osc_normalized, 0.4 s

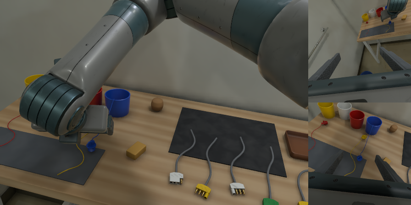R 500 -449 93, 20 -69 -69, -96 -28 -1, 103. L 558 10 302, 46 -72 -52, -88 -31 -36, 128. Camera 240 17 482, 18 -84 -51, -97 -25 6

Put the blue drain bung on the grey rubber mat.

[-0.007, 0.093, 0.246, 0.003, -0.004, 0.241, -1.00, 0.000, 0.002, 0.000, 0.000, 0.000, 0.000, -1.00]
